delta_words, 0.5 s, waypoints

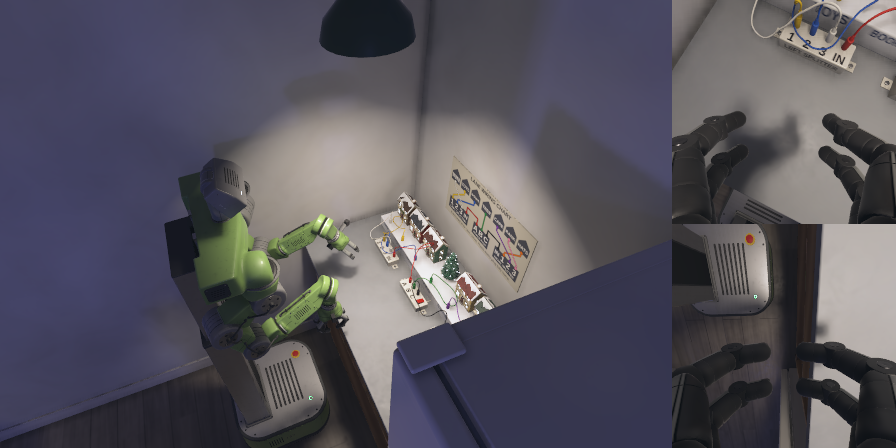R -114 1484 902, 0 100 0, 94 0 35, 20, tips 19 -18 131, 18 18 131, -18 19 131, -18 -19 131. L -45 1387 1218, 33 89 31, 71 -1 -70, 72, tips 18 44 146, 18 -44 147, -18 -44 147, -18 44 147. Base. Camera 1532, -5 71 70, 100 7 0

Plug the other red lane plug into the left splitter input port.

R right 0 cw 1i500500500m500501500r500500500 L left 130 down 50 away 10 tipnear 17 ccw 14 tipleft 14 open 1t500500500i500501500m500501500r500499500 B500500500
